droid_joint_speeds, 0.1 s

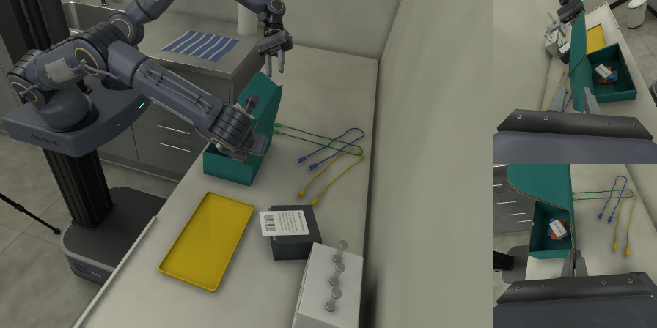R joints 3 60 -14 42 34 83 74, 656 -159 179, 0 67 -74, 100 0 0, 2. L joints 17 41 10 71 36 60 42, 630 167 252, 30 -79 -54, -85 4 -53, 32. Torso joints 586. Base. Camera 838 -819 720, -21 73 -66, 95 32 6

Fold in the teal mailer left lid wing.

[0.00, 0.00, 0.00, 0.00, 0.00, 0.00, 0.00, 0.96, -0.20, 0.31, -0.32, -0.72, -0.30, 0.62, 0.85, 0.70, 0.000, 0.000, 0.000, 0.00]
